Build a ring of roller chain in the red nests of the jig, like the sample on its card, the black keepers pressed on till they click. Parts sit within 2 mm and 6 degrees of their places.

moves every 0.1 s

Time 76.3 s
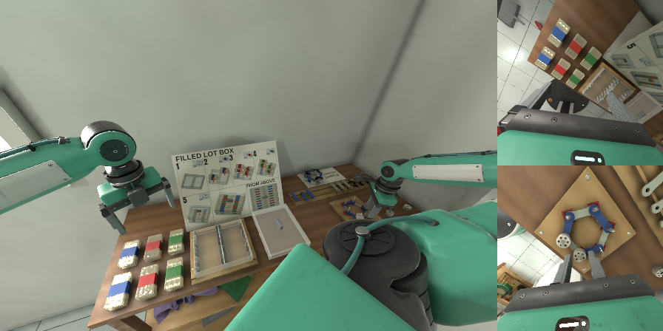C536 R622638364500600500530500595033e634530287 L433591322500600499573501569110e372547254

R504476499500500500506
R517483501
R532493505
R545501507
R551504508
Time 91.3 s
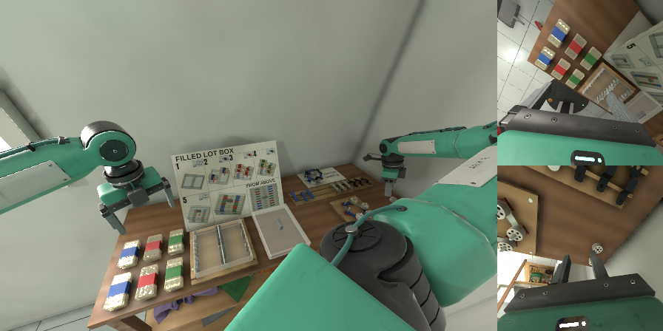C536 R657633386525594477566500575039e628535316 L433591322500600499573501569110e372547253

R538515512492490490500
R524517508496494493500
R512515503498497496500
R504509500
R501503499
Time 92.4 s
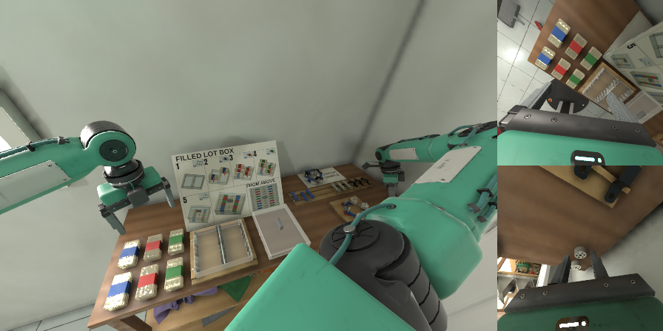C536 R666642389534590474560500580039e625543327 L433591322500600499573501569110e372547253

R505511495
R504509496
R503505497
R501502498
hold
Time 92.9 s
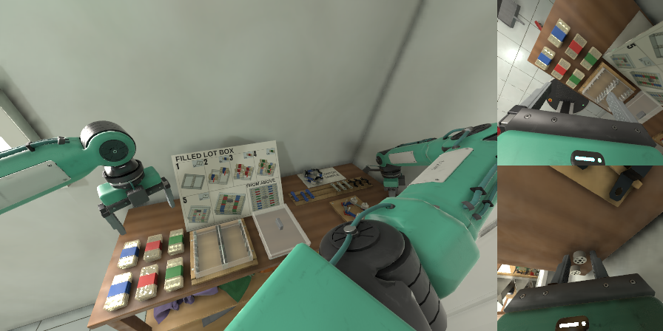C536 R668646388534590474561500580039e624545328 L433591322500600499573501569110e372547253

hold
R500499499501500500461
hold
R500498498
hold
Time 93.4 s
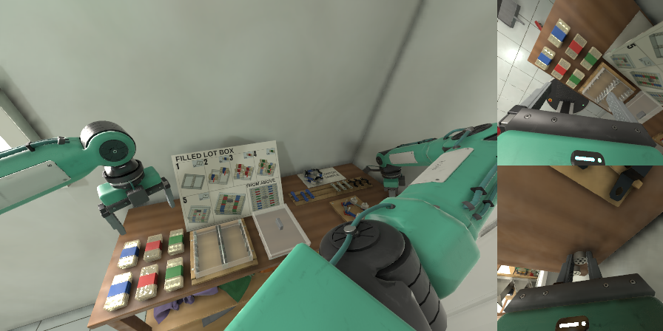C536 R668647388534590474560500580025e624545328 L433591322500600499573501569110e372547253

hold
hold
R500492499
R500483499
R497469498500499500500
R490460496
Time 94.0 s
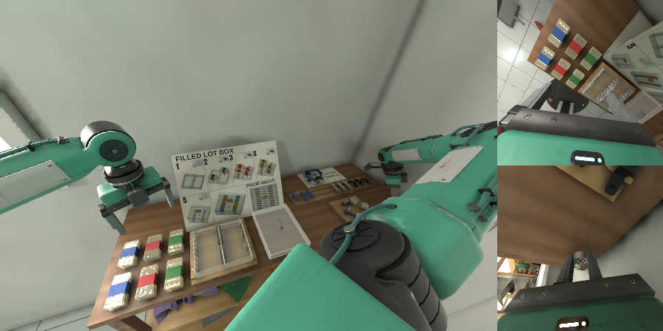C536 R667640388535590474560500580025e625541325 L433591322500600499573501569110e372547253

R473467494500498500500
R457481492500497500500
R443493491499496500500
R436498490499495500500
R433500489500495501500e500495496
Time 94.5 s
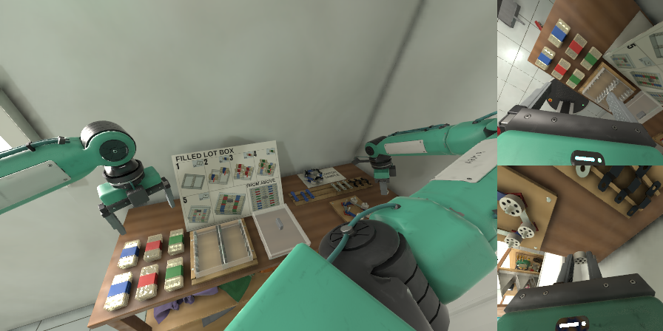C536 R644631385537590476555500584025e626531318 L433591322500600499573501569110e372547254

R433499488500495501500
R434499489500495501500
R438500490500495500500
R448502491500496501500
R460503493499497501500
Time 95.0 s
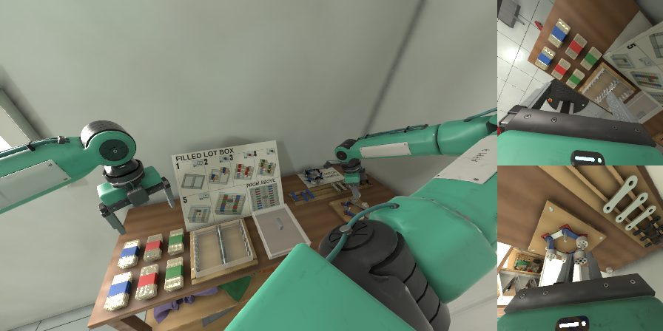C536 R613631380539590480547499588025e625530319 L433591322500600499573501569110e372547254

R475503495
R487503497500499500500
R496502498
R499501498
hold
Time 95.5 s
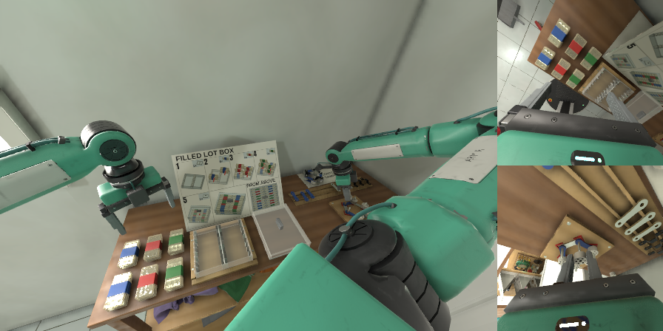C536 R606633379539590480545500589025e624532321 L433591322500600499573501569110e372547254

hold
hold
R500502499
R500505499500500501500
R500506499
R500506499
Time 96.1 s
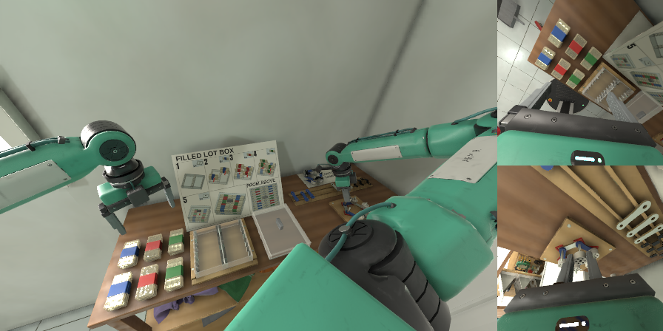C536 R606635379538590480545501589025e624532322 L433591322500600499573501569110e372547254

R500508499
R500510499
R500511499
R500511498
R500508498
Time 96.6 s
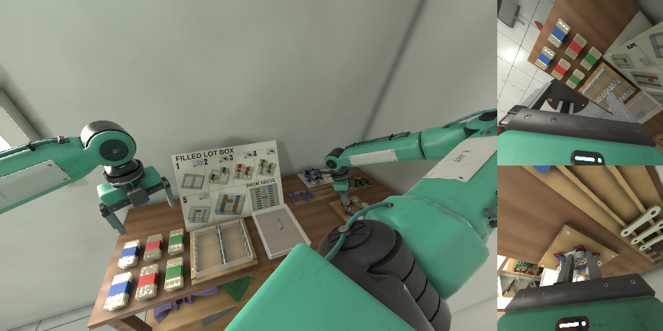C536 R606640378538590480546501589025e624535325 L433591322500600499573501569110e372547254

R500504499
R500501499
hold
hold
R500500499500500500510
R500500499500500500508
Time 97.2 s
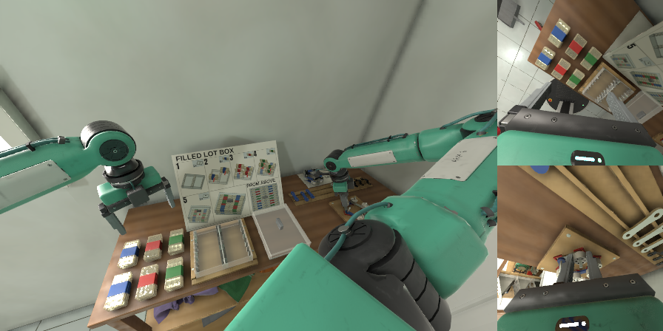C536 R606642379538590480545500589025e623535325 L433591322500600499573501569110e372547254

hold
hold
hold
hold
R500490499
R500482499e503497493
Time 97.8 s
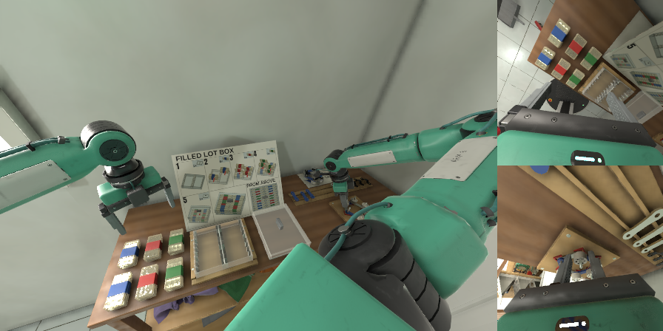C536 R606641378538590480545500589033e623535325 L433591322500600499573501569110e372547253

R500475498501501500500e504496490
R503473498501503501506
R512481498502513503500
R523492498503523505500
R534499498505534506500
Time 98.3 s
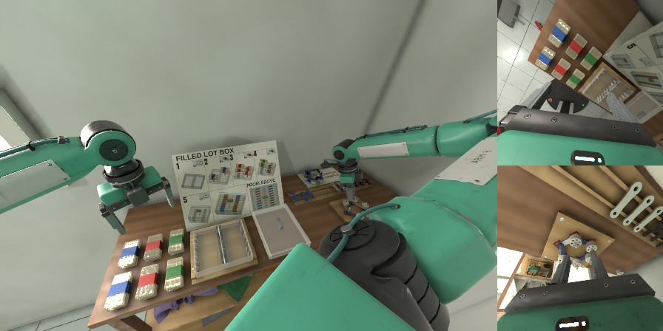C536 R611631378531592477560500580039e626531318 L433591322500600499573501569110e372547254

R542499498508542507500
R545499497510546507500
R545498496511546505500
R545498497511546503500
R545498497512546501500
